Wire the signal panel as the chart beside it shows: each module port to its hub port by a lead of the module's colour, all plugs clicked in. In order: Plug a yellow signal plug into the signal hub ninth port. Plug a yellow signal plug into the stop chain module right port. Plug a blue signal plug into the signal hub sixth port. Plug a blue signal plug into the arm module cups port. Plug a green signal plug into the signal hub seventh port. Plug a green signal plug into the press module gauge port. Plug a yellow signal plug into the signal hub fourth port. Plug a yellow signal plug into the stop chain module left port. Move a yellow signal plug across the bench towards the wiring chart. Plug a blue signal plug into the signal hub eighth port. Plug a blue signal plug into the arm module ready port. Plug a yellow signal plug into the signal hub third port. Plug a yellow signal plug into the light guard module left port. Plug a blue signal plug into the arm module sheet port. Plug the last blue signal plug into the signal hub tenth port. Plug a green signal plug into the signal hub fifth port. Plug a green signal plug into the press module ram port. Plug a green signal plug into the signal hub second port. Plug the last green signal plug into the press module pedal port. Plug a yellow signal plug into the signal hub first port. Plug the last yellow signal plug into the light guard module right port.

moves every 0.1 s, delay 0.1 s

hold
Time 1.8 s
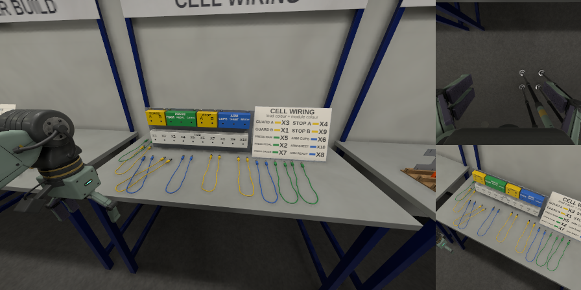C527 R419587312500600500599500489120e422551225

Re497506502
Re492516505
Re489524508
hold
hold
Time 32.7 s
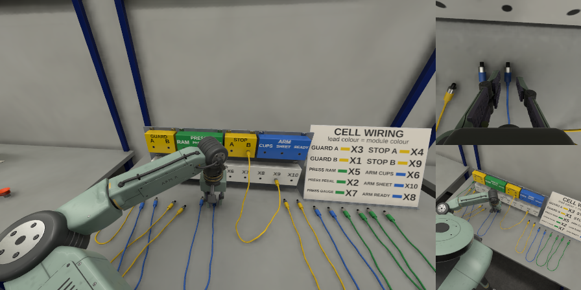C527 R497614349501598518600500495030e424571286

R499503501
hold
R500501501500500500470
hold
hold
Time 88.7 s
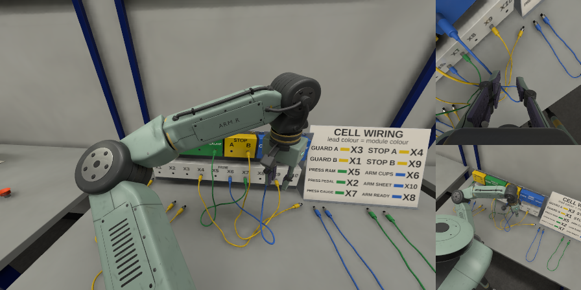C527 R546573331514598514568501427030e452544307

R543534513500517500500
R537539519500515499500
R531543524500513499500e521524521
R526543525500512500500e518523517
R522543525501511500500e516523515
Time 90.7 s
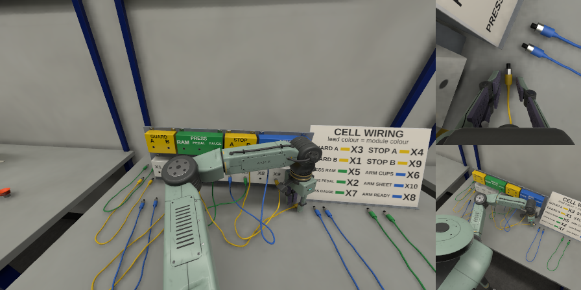C527 R575616348517598506534500406030e476568329

R500502500
hold
R500501500500500500470
hold
hold
hold
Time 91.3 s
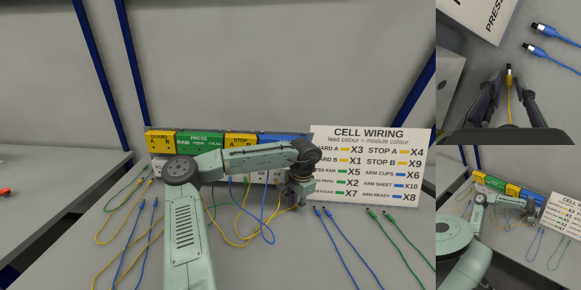C527 R575616348517598507534500406024e476568329

hold
hold
hold
hold
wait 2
R501493499500499500500
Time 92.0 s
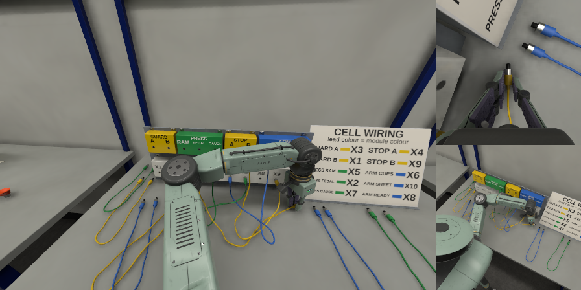C527 R575616348517598506534500406014e476568329

R502484496500498500500
R505476485500492500500
R509475474500487500500
R509480465500483500500e510477496
R507486461499482500500e507477495
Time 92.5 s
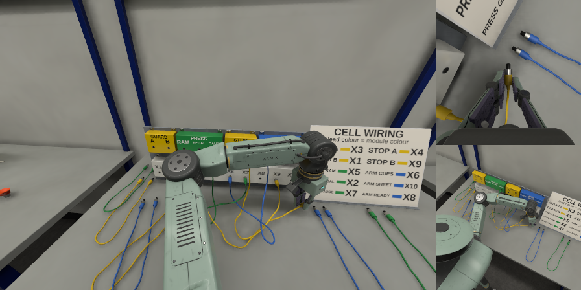C527 R578607341516598509546501411014e478563328

R502493458499481500500e505484496
R498497457499481500500e505499501
R494501456499481500500
R492503455499482500500
R489504454499481500500e505494499
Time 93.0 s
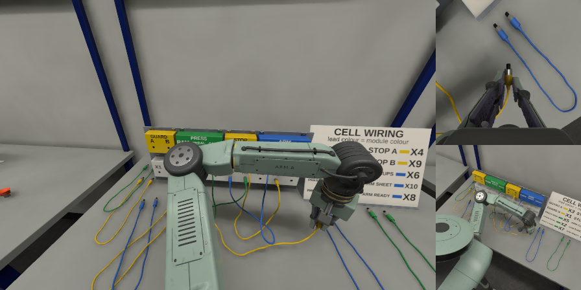C527 R577605318513598514573500432014e481556327

R487503455499481500500e509499501
R484502458499481500500e506495499
R480498462499482501500e504495499
R473491467499481501500e497498499
R466484473499481500500e486496495
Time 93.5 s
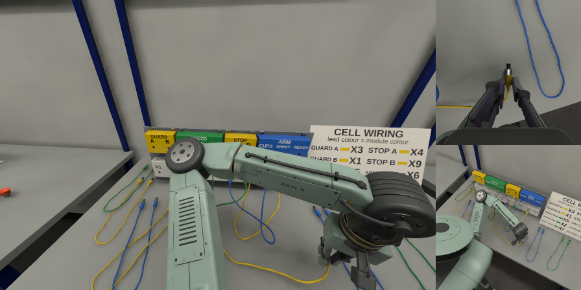C527 R569605297508598517591500460014e483553326

R460476486499483500500
R455470496499486501500e458492482
R453468504499489501500e451493476
R454468508499491501500
R453467512500493501500
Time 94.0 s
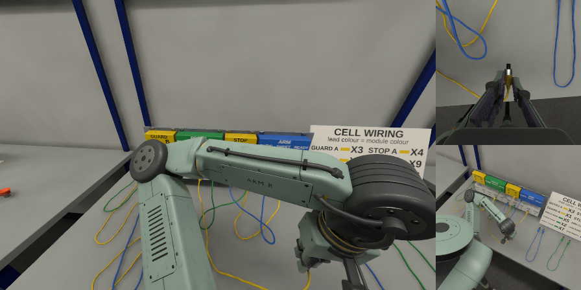C527 R547591292504598518599499484014e467550319

R454469514500495501500e451500465
R453469518500496501500e445491450
R456471521e452493450
R460473530e461495453
R466478538e473493459
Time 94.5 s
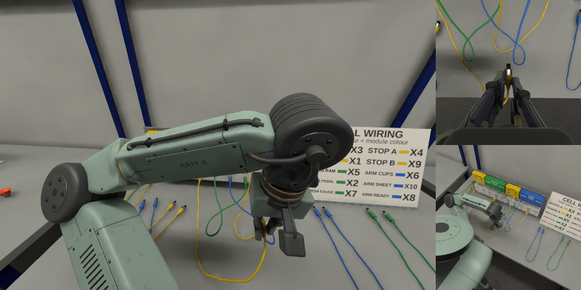C527 R524576301502598518600499492014e441550300

R473482547e485494474
R480486552e494491483
R488491556e502492496
R493494558e508496508
R497497558502500500500e512501518
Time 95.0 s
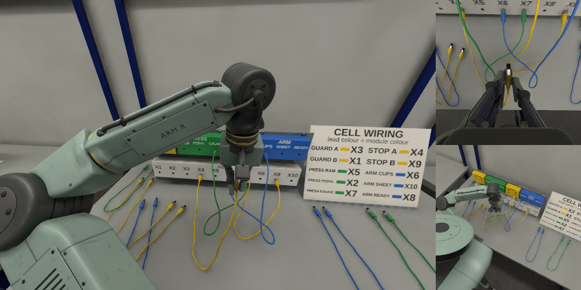C527 R513568325502599517600499492014e434547288

R498498559e514502521
R499499556e515501521
R500499550503500500500e515501519
R501499538e512500514
R500500524
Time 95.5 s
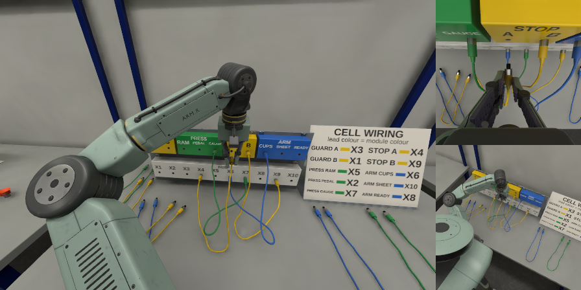C527 R512567353502598519600499492014e441547298

R500500512
hold
hold
hold
hold
R501499502500501500500
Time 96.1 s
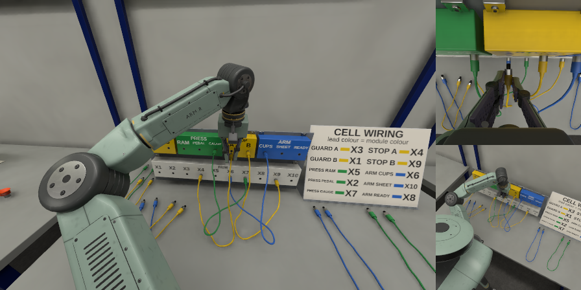C527 R512567357502598520600500492014e443547300

R501499504
R501500505
R501500506
R501500506
R501500506500500501500
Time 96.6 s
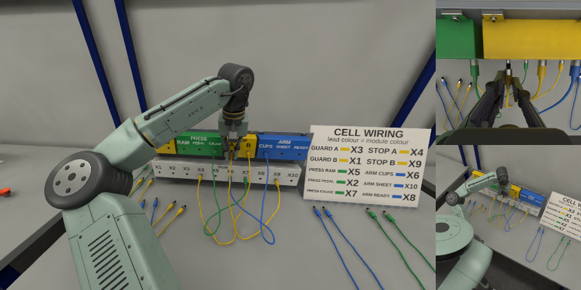C527 R512567359502598520600500491014e444548301

R500500506
R500499506
R501500506
R501500507
R501500508
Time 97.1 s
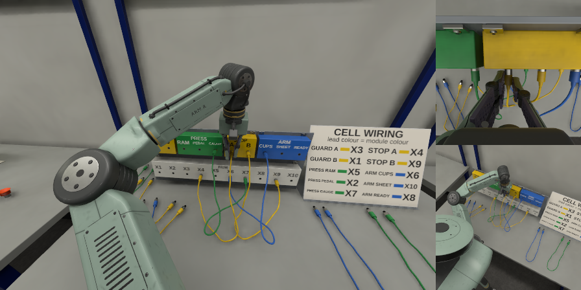C527 R513567362501598519600501491014e446547303

R501500509
R501500509
hold
R501501505
hold
hold
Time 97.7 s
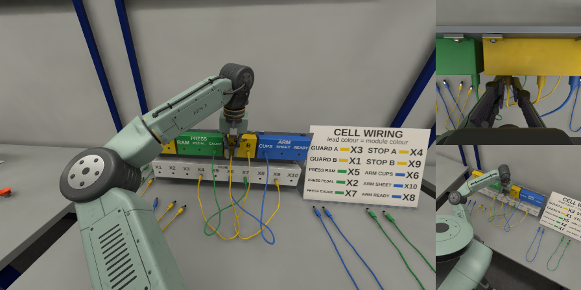C527 R513567364501598518600501491014e447547304

R501501503
R500501501501500499516
hold
R500500500
hold
hold
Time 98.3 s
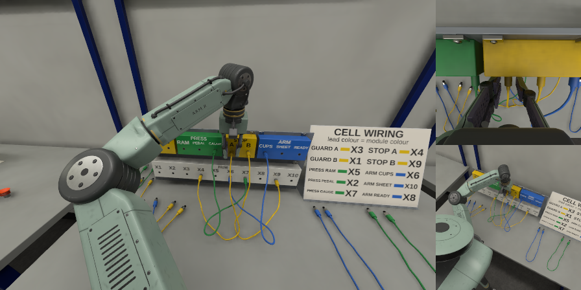C527 R513567364502598519600500491030e447548304

hold
R500499499
R498494498
R494488495500501500500e498493493
R479485491500502500500e489495485
R463485486501504500500
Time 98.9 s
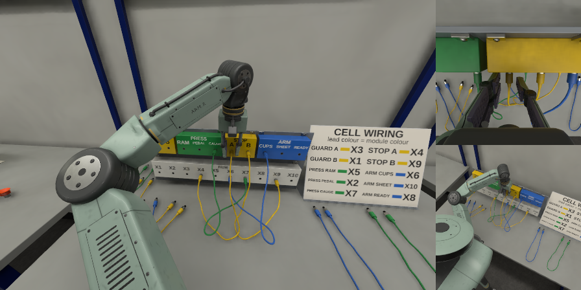C527 R512565363502598519600500490030e447546303

R453489483500505500500
R449493482500505500500e471504467
R448497483499505500500e472500460
R448500482500505500500e474503460
R451508482500506500500e476506460
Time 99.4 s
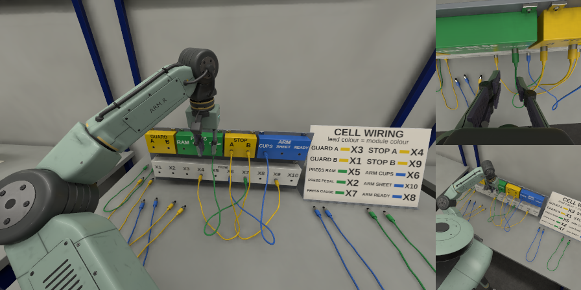C527 R489560354504598520598500483030e433548287

R454517483499507500500e476511460
R462529484499509500500e479512460
R471539485500509500500e481518464
R481547487500509501500e485516466
R489551490500509501500e487520474
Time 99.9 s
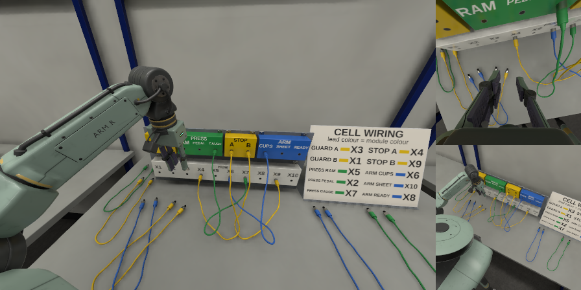C527 R467571346507598519595500469030e421554266

R495552492499508500500e488526483
R498553492499508500500e488533488
R499549493500507500500e490531488
R499544494500507500500e492528489
R499531495500505500500
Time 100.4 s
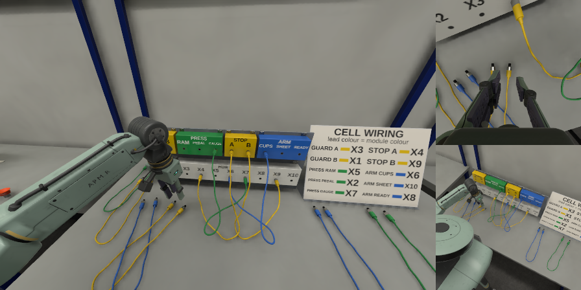C527 R464598341509598518590500455030e415568257

R500521497500503500500
R500510499
hold
hold
hold
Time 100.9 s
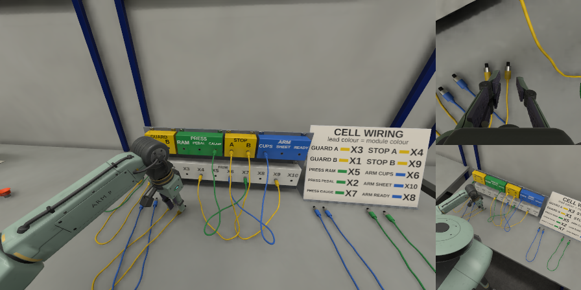C527 R464608340510598517587500451030e414575255

R499506500499502501500
R499514501499503501500
R500519502499503500500
R501518502
R501513501
R501508501500500501500
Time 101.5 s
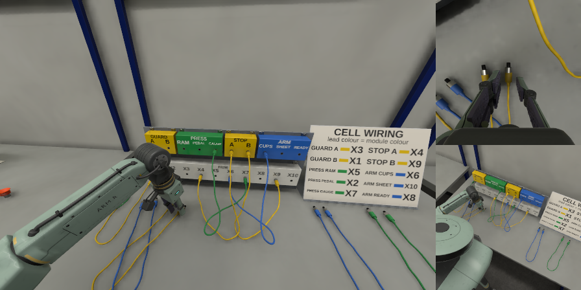C527 R464614340510598516585500448030e414578256

hold
R500501500
Re500497498
R500501500500500500470
hold
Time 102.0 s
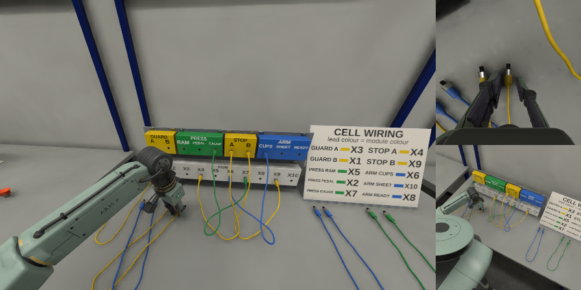C527 R464616340509598516585500448030e414579256

hold
hold
hold
R500500500
hold
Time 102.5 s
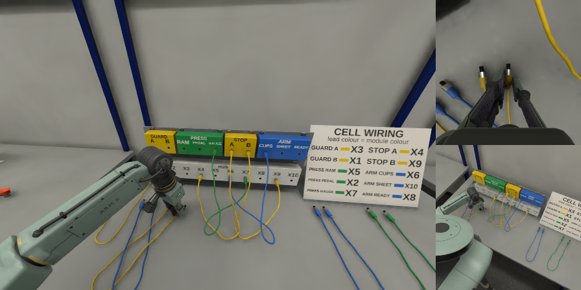C527 R464616340509598516585501448014e414578256

hold
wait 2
R501492499
R504484495
R514476484
R525473472e501482491
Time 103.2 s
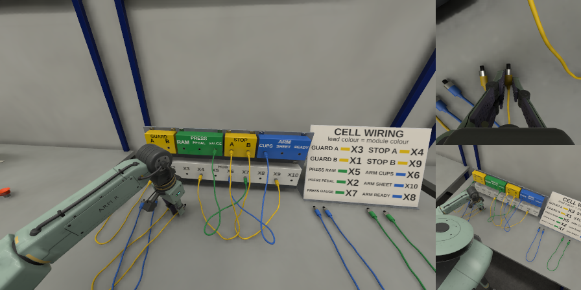C527 R465613340509598516585500448014e414577256

R532474464e502480490
R535477462499500499500e502482491
R539479463499499499500e503481496
R543480466e505477503
R546482471499499499500e508474511
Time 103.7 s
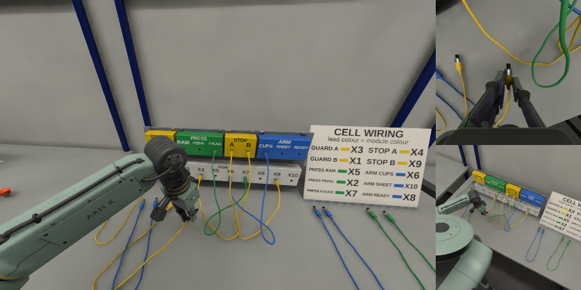C527 R481600323509598516586501449014e415567251

R548482474499498499500e511470517
R550483478499498499500e515465522
R552483480499498499500e519463527
R554484482499498498500e522474543
R555484484500497498500e526485559
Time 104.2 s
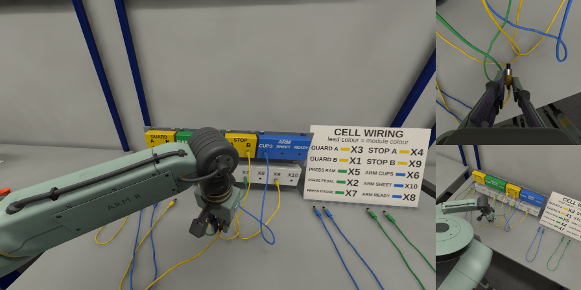C527 R506591310508598516588501452014e422550261

R554484486500497499500e532490568
R554484485499497499500e542489569
R552485486499498499500e547492564
R546487488500498499500e549495556
R534491491e540500542
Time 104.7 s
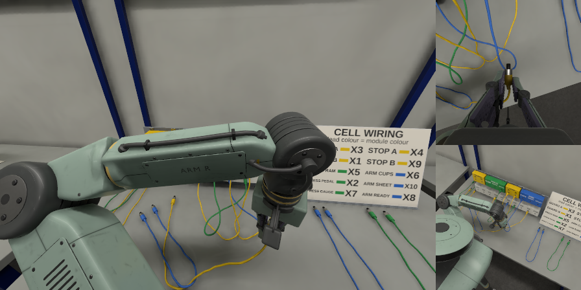C527 R533583302508598516590500456014e440543293

R522494494500499499500e528503529
R510497497e514504515
Re505502505
hold
hold
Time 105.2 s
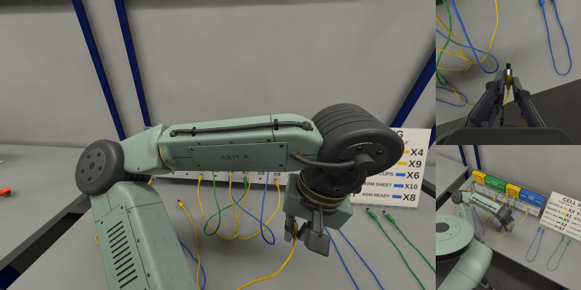C527 R544580299508598516591499458014e453543306

hold
hold
hold
hold
R502503499500502500500
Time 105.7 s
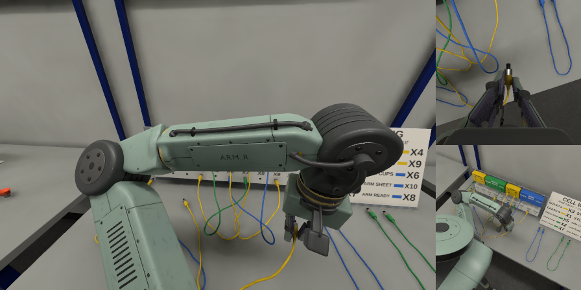C527 R544580299508598516591499458014e453543306

R505506498500505500500
R510511497500510500500
R514514496500514500500
R517517495500517500500
R518518494500518500500
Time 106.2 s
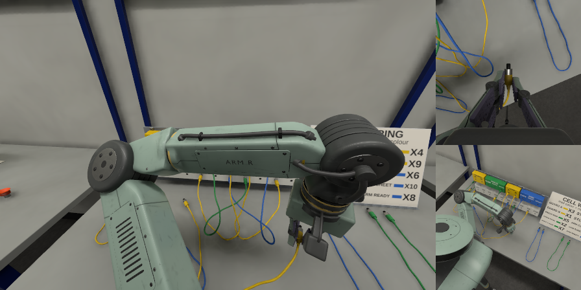C527 R547584298510598515584500446014e456546310

R518518494500517500500
R517518495500517500500
R517518495500518500500
R518518495500518500500
R518518495500517500500
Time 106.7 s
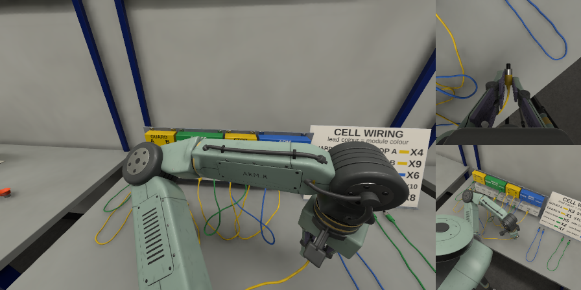C527 R556594296514598511563500423014e465552319

R517518495500517500500
R518520495500517499500e517512511
R519522495500517499500
R517525495500514499500
R515527495500511500500
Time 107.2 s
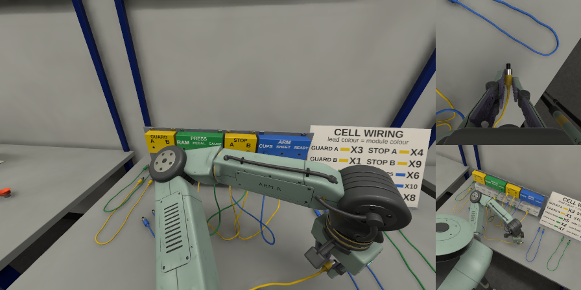C527 R566604293516598506537500407014e474558326

R509523496501506500500
R506519497501503500500
R503513498500501499500
R502508499499500499516
R500504500500500500500
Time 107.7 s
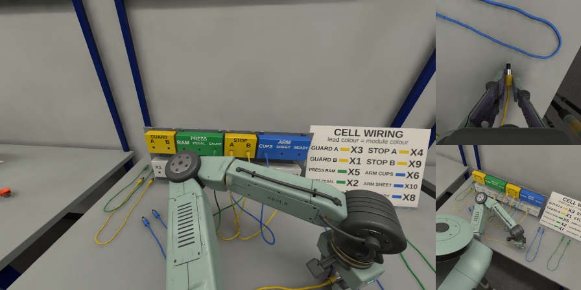C527 R571615291517598505526500403014e480564329

hold
hold
hold
hold
hold
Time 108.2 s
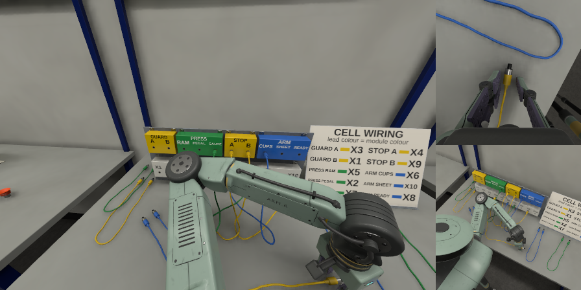C527 R571616291517598505526500403030e480564329

hold
R499493501500499500500
R496483502500498500500
R487471507500494500500e483487491
R477463512500489500500e471485486
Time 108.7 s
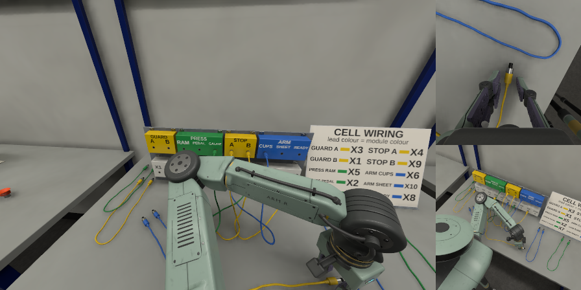C527 R570613292517598505527500404030e479563329

R469460516500485499500e463488482
R465462517499483500500e460491480
R463469516499482500500
R462476514500481501500
R462482511500481501500
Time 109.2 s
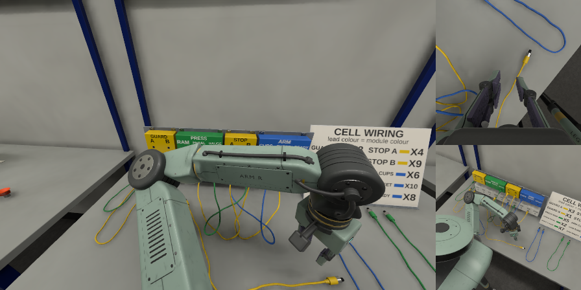C527 R555594299516598509550499414030e461557319

R463487509500481501500
R464491508500481500500
R464493507500481500500
R464495506500481501500e470500471
R464496506499481501500e468493462
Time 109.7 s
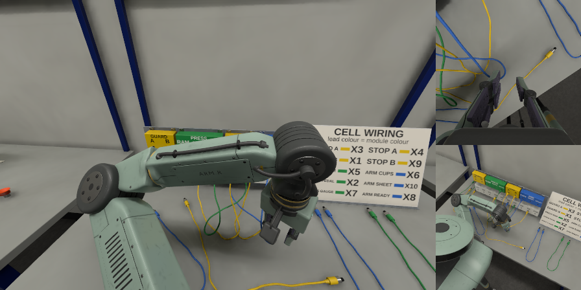C527 R536587303513598514576499435030e444558307

R464497506500481501500e468488454
R465498506500481501500e472494458
R464499506500481501500e476503464
R465500506500481500500e478501460
R464501507500481500500e479495452
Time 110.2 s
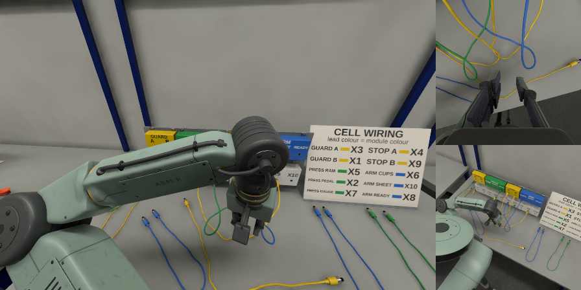C527 R517586306507598517594500465030e429557286

R463502508500481501500e483496455
R464503509500482501500e487500461
R464505510500481500500e490496456
R464506511500481500500e492496459
R462507513500481501500e494500468
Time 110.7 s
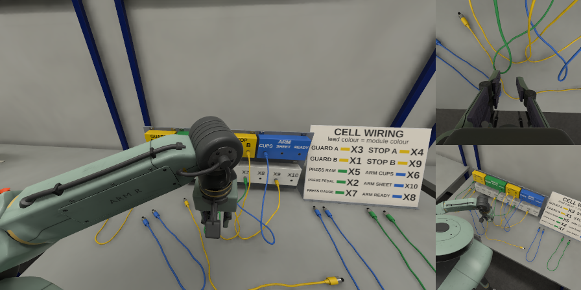C527 R498587310501598518600499498030e420556263

R462509515500481500500e494507475
R462511515500481500500
R462513517500481501500
R461515519500481501500
R460517520500481501500
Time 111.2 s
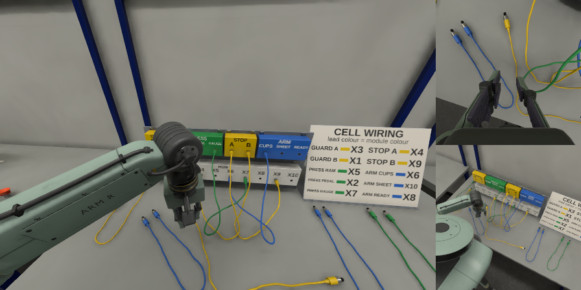C527 R478593318495598517595499532030e417559250

R459518521501481501500e498505490
R460518522501482501500e499503494
R461518523501482501500e499503498
R463518521500483501500
R469515518500485501500
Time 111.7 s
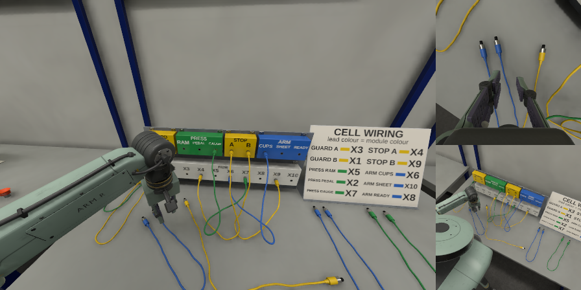C527 R457602329490598514579500561030e416562246

R478511514501489500500
R486507510501493500500
R493503505
hold
hold
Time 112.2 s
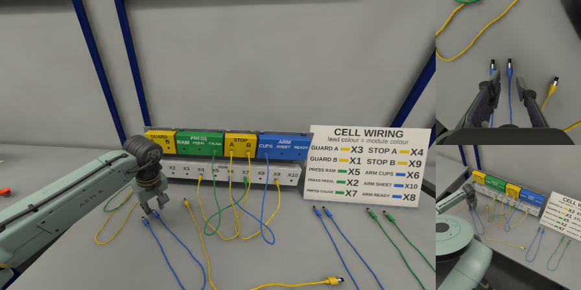C527 R447607335487599512567500574030e416564248

hold
hold
R500507502500500501500
R499515504
R498520505e499506503
R497520504
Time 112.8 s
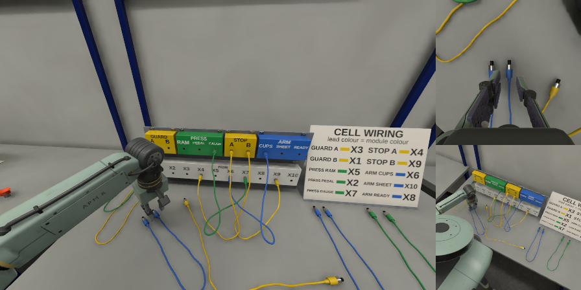C527 R446610336486598512567500574030e415565249

R498514502
R499508501
hold
hold
R500502500500499500470
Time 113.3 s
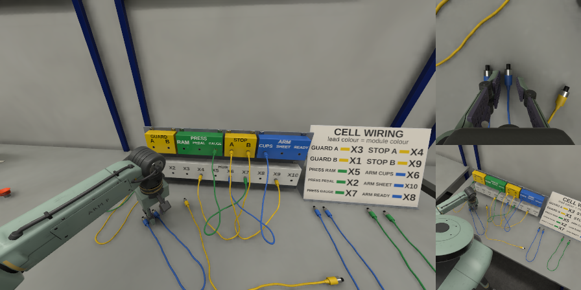C527 R446616337486598512567500574030e415568249

hold
hold
R501501501501500500500
R501501501
hold
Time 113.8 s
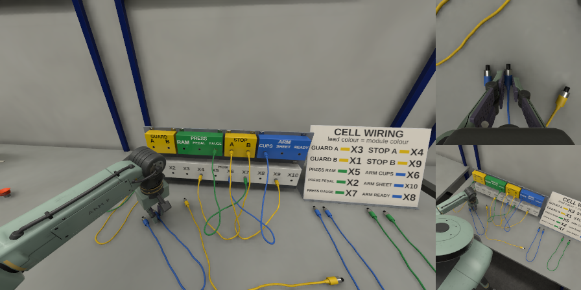C527 R446616337486598512567501575015e415568249

hold
hold
R501493500
R504485499500501500500
R516475494501505501500
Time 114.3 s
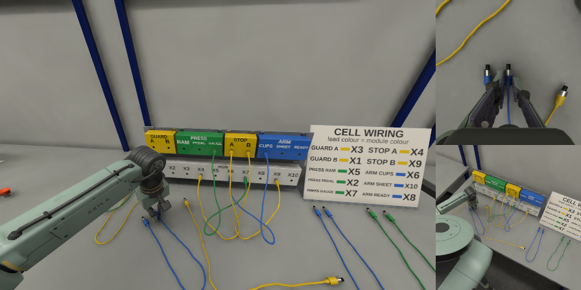C527 R446614337486598512567500574014e415567249

R529470490502509502500e504483500
R539469486502512502500e505481502
R544471484502513501500e506482505
R546474484502514501500e506484508
R547475485501514502500e506483512
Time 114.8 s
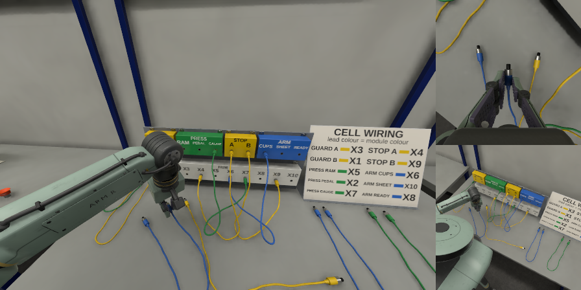C527 R463600331486597519579500561014e417560250

R549476486501515502500e509482519
R549479488500515502500e511481524
R551482491499516502500e514478530
R553485493498516503500e518478538
R554487494497516503500e520488551
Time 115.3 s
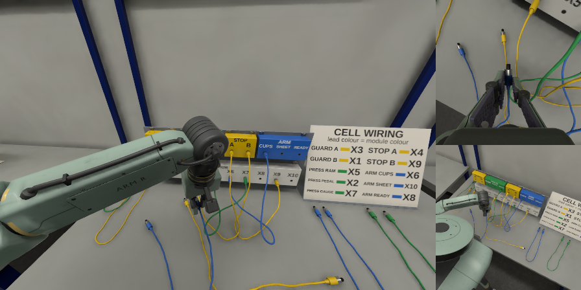C527 R489589325487596523592504538014e422549260

R555488494497516503500e526488553
R554488495498516504500
R554488495499516504500e536482546
R555489498500515504500e541488550
R554491502500514504500e546494553
